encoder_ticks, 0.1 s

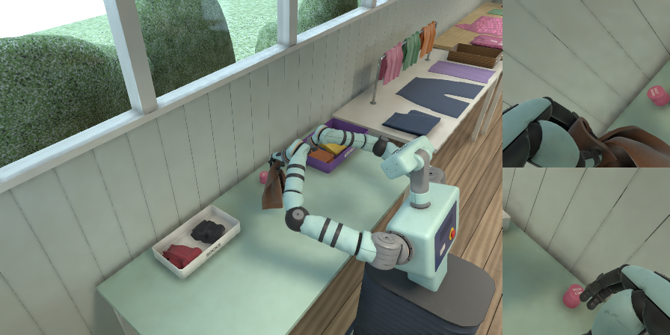R joints 92 49 -51 78 88 -80 68, 695 -112 202, 6 25 -97, 99 11 9, 44, tips 12 11 105, 18 67 105, 3 67 105. L joints 103 44 -50 82 87 -105 84, 667 83 287, 17 -1 -99, -98 6 -17, 4, tips 13 -33 103, 17 -49 105, 3 -50 104. Torso joints 158. Base. Camera -134 1126 1267, 54 -59 -59, -76 -65 -5
3092,2601,1469,2931,3054,1142,2826,44,12,11,105,18,67,105,3,67,105,3220,2544,1474,2977,3038,856,3004,4,13,-33,103,17,-49,105,3,-50,104,158,0,0,2048

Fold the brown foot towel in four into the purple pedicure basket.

3092,2601,1469,2931,3054,1143,2826,44,12,11,105,18,67,105,3,67,105,3220,2544,1474,2977,3038,856,3004,0,15,-45,98,17,-41,102,4,-47,103,158,0,0,2048
